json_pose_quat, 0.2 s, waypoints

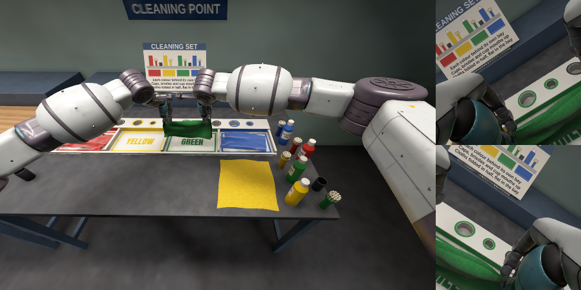R 814 58 179, 0 0 -100, 100 -1 0, 0, tips 22 52 151, 30 71 154, 6 69 153. L 813 243 178, 0 0 -100, -100 0 0, 0, tips 22 -51 152, 30 -70 154, 6 -69 153. Base. Head 0 46. Camera 202 0 633, 70 0 -72, 0 -100 0
{"right": {"position": [0.814, 0.058, 0.179], "rotation": [0.001, -0.710, -0.704, -0.001], "gripper": 0.000, "thumb": [0.022, 0.052, 0.151], "index": [0.030, 0.071, 0.154], "middle": [0.006, 0.069, 0.153]}, "left": {"position": [0.813, 0.243, 0.178], "rotation": [0.001, -0.706, 0.708, -0.003], "gripper": 0.000, "thumb": [0.022, -0.051, 0.152], "index": [0.030, -0.070, 0.154], "middle": [0.006, -0.069, 0.153]}, "base": [0.000, 0.000, 0.000], "head": [-0.001, 0.799]}

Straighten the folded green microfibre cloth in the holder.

{"right": {"position": [0.817, 0.058, 0.194], "rotation": [0.001, -0.710, -0.704, 0.000], "thumb": [0.023, 0.065, 0.146], "index": [0.029, 0.060, 0.150], "middle": [0.006, 0.066, 0.152]}, "left": {"position": [0.815, 0.243, 0.193], "rotation": [0.001, -0.707, 0.708, -0.002], "thumb": [0.024, -0.066, 0.146], "index": [0.030, -0.057, 0.149], "middle": [0.007, -0.065, 0.151]}, "head": [0.001, 0.799]}
